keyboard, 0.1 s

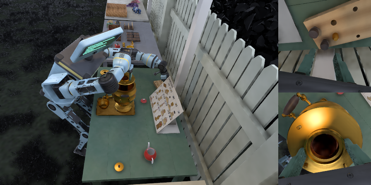R -34 816 1078, 1 100 0, 89 0 -46, 83. L 363 1055 1331, 32 94 -8, 26 0 97, 40. Base. Camera 1155, 6 67 74, 100 -9 0

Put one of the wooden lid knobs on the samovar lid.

R> f8 x10
